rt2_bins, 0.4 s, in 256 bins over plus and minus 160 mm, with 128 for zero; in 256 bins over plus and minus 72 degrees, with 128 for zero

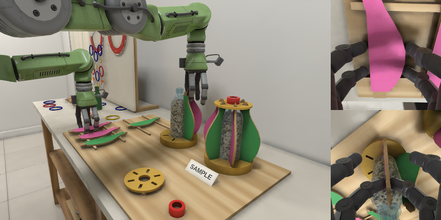R 621 -183 911, -3 -4 -100, -68 -73 5, 59, tips 18 -37 147, 18 37 147, -18 10 143, -18 -6 142. L 411 167 774, 0 0 -100, -18 -98 0, 48, tips 19 32 146, 18 -32 146, -18 -32 146, -18 32 146. Base. Camera 35 -583 1066, 71 65 -27, 67 -74 1

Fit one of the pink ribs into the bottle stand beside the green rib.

0 128 128 125 128 128 128 136 128 128 128 128 128 128 128 128 128 128 128 128 128 128 128 128 128 128 157 128 128 128 128 128 128 128 128 128 128 128 128 128 128 128
